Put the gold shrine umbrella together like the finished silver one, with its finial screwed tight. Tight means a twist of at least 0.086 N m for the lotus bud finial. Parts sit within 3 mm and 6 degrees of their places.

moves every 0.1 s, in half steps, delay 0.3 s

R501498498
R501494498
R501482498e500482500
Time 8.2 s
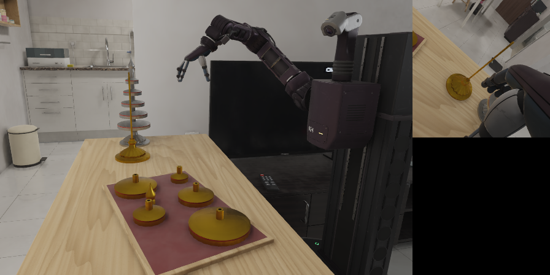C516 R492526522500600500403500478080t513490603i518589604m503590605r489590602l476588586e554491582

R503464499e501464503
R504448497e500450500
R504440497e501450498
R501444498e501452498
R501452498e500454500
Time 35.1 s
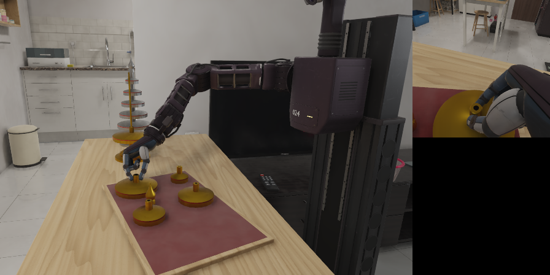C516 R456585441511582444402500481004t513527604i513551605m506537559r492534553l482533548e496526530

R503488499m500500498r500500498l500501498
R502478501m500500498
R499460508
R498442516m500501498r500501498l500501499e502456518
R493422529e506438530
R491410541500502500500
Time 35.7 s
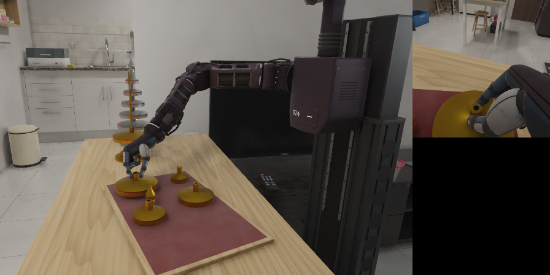C516 R456582441511582444402500481004t513527604i513551605m506537554r492534549l482534544e496525530

R484400554500504500500
R484396560500504500500
R483394562500506500500
R481394563500506500500
R480392565500508500500
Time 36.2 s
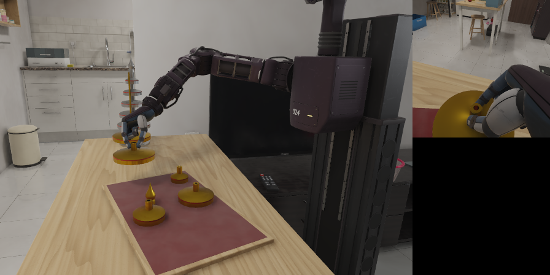C516 R453562451510582443401500483004t513527604i513551605m506538553r492535548l482535543e498512539

R480394565500508500500
R479394567500508500500e528464540
R480396570500508500500
R479400573502510501500
R479402578502510501500
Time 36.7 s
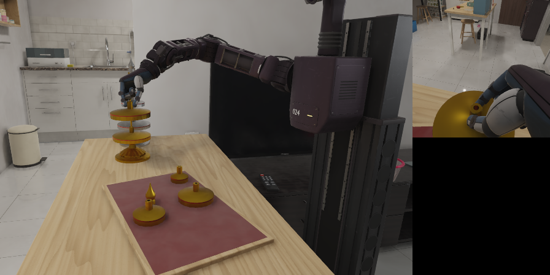C516 R448537467506582442401500489004t513527604i513551605m506538553r492535548l482535543e504501551

R478410581500508500500
R478418588500506500500
R478432594500506500500
R481448596500506500500
R483470592
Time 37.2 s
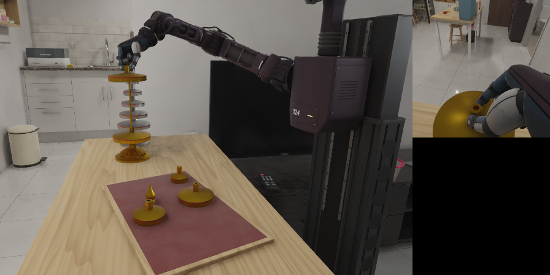C516 R442514486502582442400500497004t513527604i513551605m506538553r492535548l482535543e510495560

R487490581e515508527
R491512563
R496522545
R498524527502502501500
R500520513
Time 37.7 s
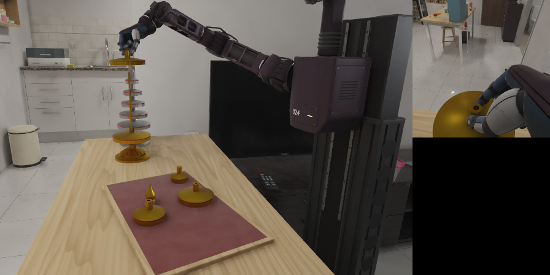C516 R438505508500582442400500500004t513527604i513551605m506538553r492535548l482535543e514496566

hold
hold
hold
hold
R503500499
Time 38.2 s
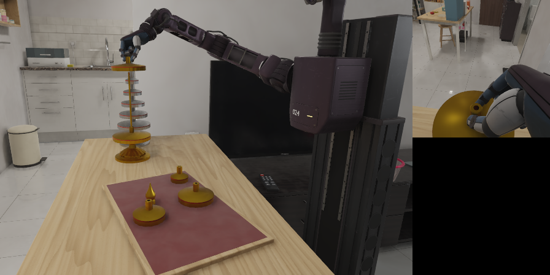C516 R437510513500582443400500500004t513527604i513551605m506538553r492535548l482535543e516499570

R501502498
R501504498
R503508499
R503510499
R503512499
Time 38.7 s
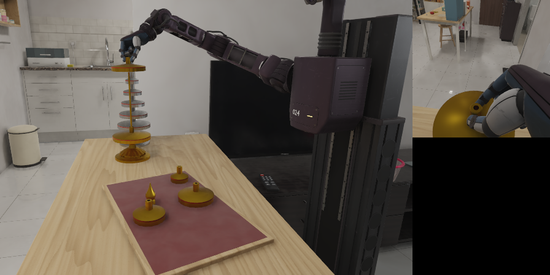C516 R437510513500582443400500500004t513527604i513551605m506538553r492535548l482535543e516499570

R503508499
hold
R503500499
hold
hold
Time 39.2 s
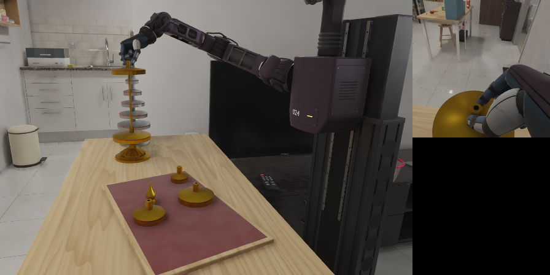C516 R437513513500582443400500500004t513527604i513551605m506538553r492535548l482535543e516500571

R503506499
R503514497
R503530497
R505544498
R504564500
R503574499
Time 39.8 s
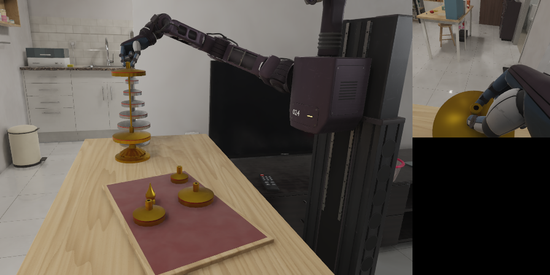C516 R437515513500582443400500501004t513527604i513551605m506538553r492535548l482535543e516501571

R503588499
R503594499e505528515
R502594501
R503588499
R503578499
